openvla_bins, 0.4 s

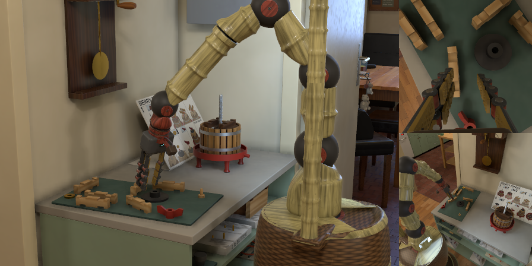R -161 151 1973, -21 85 49, 77 -16 61, 40. Base. Camera 715, 0 -97 -24

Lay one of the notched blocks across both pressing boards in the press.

120 146 114 127 123 128 76 128 128 128
